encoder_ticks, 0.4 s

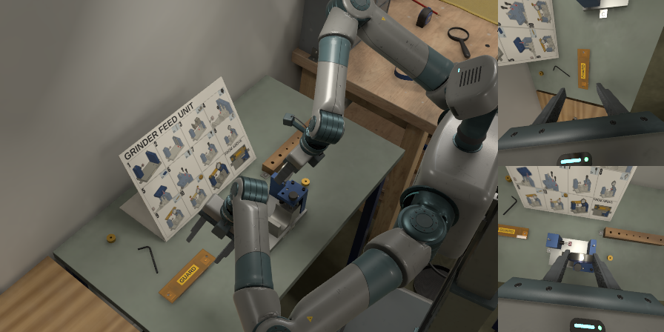R joints 119 -2 -102 117 -86 79 127, 456 99 203, 36 -7 -93, -17 -99 0, 55. L joints 92 73 -80 131 -105 94 -33, 527 411 188, 37 14 -92, -93 1 -37, 77. Torso joints 727. Camera 72 1131 1487, 28 -59 -76, -88 -48 4
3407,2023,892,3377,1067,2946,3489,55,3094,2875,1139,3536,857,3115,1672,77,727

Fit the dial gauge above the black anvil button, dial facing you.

3391,2010,877,3381,1043,2937,3509,48,3094,2875,1139,3536,857,3114,1672,77,727
